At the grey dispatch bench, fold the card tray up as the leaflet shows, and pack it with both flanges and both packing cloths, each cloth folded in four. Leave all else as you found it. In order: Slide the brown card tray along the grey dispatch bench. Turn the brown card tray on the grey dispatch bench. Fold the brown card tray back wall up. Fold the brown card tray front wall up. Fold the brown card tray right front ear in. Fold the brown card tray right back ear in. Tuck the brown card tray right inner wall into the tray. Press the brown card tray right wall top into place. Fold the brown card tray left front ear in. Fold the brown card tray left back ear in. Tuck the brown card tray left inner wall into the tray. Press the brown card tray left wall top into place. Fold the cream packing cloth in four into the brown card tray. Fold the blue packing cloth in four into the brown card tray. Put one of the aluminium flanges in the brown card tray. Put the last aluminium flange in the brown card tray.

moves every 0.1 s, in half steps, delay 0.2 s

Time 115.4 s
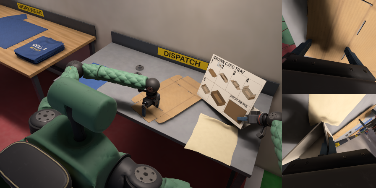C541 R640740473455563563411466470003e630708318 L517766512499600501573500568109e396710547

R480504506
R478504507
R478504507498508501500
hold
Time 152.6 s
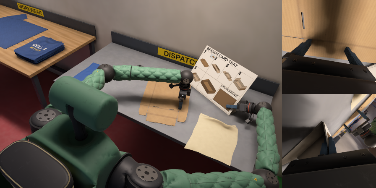C541 R641757517432545557427450452003e627727369 L570765532500600500530500595110e444710539

R486498500
R487496502504496502500 L504520492500496500500
R487496502 L504520492
R487496502 L506520494
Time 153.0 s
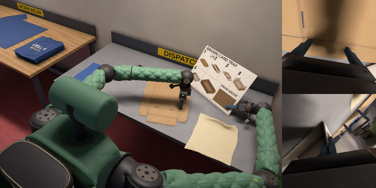C541 R640757517432545558427451453003e627727368 L571765532500600500528500596110e444710539

R487498502 L506520494499496498500
R487498502504496502500 L506520494
R487496502 L506520494
R487496502504496502500 L504520492500498500500
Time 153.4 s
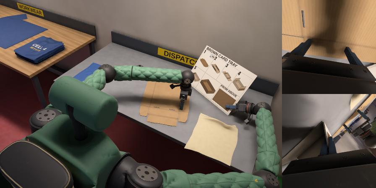C541 R639757517432545558427450453003e627727368 L572765532500600500526500597110e445710538

R487496502 L504520492500496500500
R487496502 L504522492
R487496502 L504522492
R485496503 L507520493499496498500
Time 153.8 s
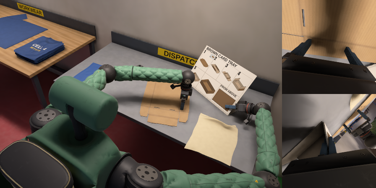C541 R639757517433545559427450454003e628727367 L572765531500600500524500597110e446710538

R485498503503496501500
L506520491
L504520492500498500500
R485496503 L504520492500496500500
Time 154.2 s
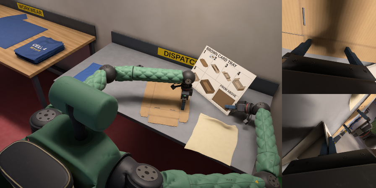C541 R638757516433545559426450454003e628727366 L573765531500600500523500597110e446711538

R485496503504496502500 L504520492
R485496503 L504520492
R484496501 L507520493499496498500
R482496502506496501500 L509518492499494498500e518510491
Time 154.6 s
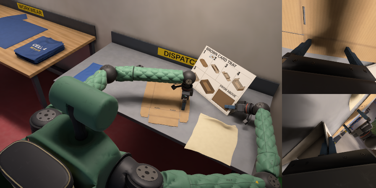C541 R638757516433545559426450454003e628727366 L574766531500600500521500598110e447711538

R481496503
L509518492501496497500
R479496504
hold
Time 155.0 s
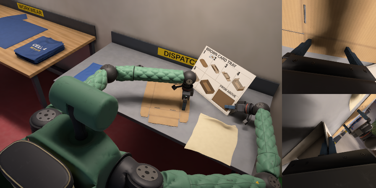C541 R638757516434546559426451455003e628727365 L574766531499600500519500598110e448710537

hold
R479496504503496505500
hold
R476496504 L507518493501498497500
R474496505
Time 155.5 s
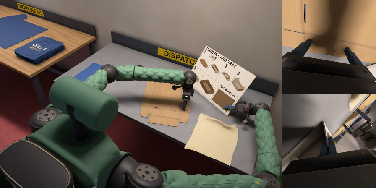C541 R638757516434546560425451455003e628727365 L574766531499600500519500598110e448710537

R474496505505496504500 L508518494501496497500
R473496506
R473496506 L508518494499496496500
R471496507503496505500
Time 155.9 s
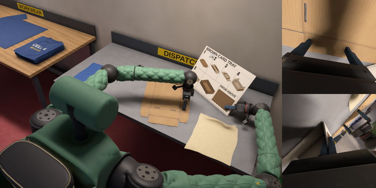C541 R638757516434546560425451455003e628727364 L575766530498600500518500598110e448709537

R471496507 L508518494501496497500
R468496507
R468496507503496505500
L508520494499498496500
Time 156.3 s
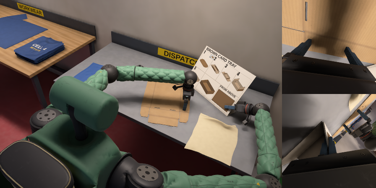C541 R638757515435546560425451456003e628727364 L575766530498600500516500599110e449710537

R469496508
L509518496
R468498509503496505500
R468498509 L509520496501498497500
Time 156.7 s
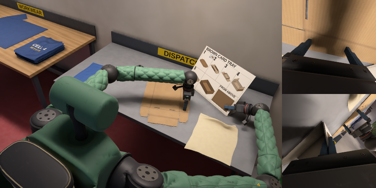C541 R637757515435546561425451456003e628727363 L575766530499600500516500599110e449710537

R469496508
R468496509504496502500 L509518496499498496500
hold
R468498509
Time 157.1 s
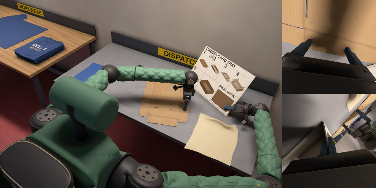C541 R636757515435546561424451456003e628728363 L575766530498600500515500599110e449710537

R469498508 L508520494501498497500
R469496508502496503500
L509518496499496496500
R468496509
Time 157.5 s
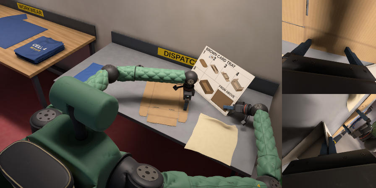C541 R636757515436545562424451457003e628728362 L576766531498600500514500599110e449710537

R468498509 L509520496
R472498509504496502500
R471496507e498506526 L508520494501498497500
Re498502523
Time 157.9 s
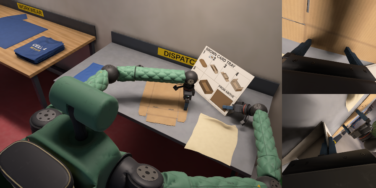C541 R635757515436545562424451457003e628728361 L576766531499600500512500599110e450710537

R469496508 L508518494
L510518493
R468496509 L511520495499498496500
R467496508504496502500 L509520496499496496500
